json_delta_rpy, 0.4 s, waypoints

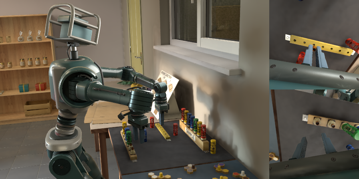R 307 -148 94, 1 1 -100, -41 91 0, 41. L 486 109 75, 0 1 -100, -4 100 1, 10. Base. Camera 92 -1508 670, 15 96 -23, 99 -16 -5

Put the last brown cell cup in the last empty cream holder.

{"right": {"position": {"x": 127.5, "y": -16.5, "z": 27.6}, "rotation": {"roll": -0.4, "pitch": -3.0, "yaw": -25.4}}, "left": {"position": {"x": -125.1, "y": -30.4, "z": 24.6}, "rotation": {"roll": -0.2, "pitch": 0.2, "yaw": 16.2}, "grip": 0.08}, "base": {"forward": -0.2, "left": -0.1, "turn_left": 0.0}}
